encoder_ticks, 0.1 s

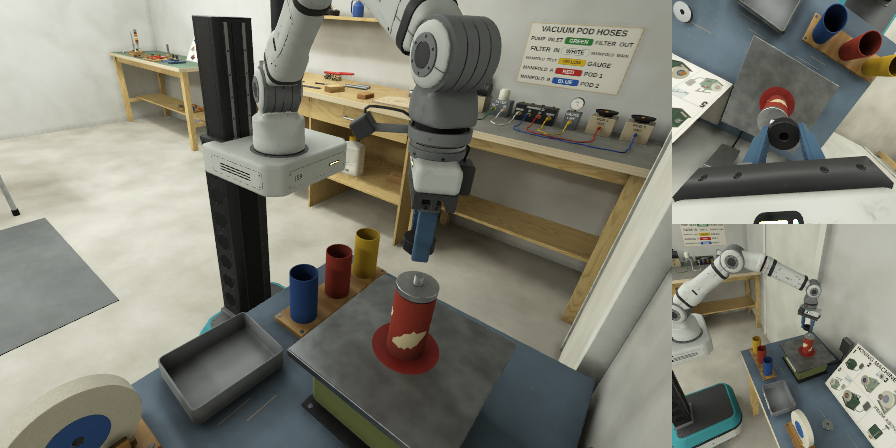R joints 29 44 69 0 66 -59, 642 -317 296, 1 0 -100, -50 87 -1, 39. Torso joints 582. Base. Camera 791 -710 549, -51 70 -50, 79 61 5
2374,2551,2838,2050,2797,1382,39,582,0,0,2048

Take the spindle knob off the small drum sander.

2363,2498,2932,2048,2762,1616,1,582,0,0,2048
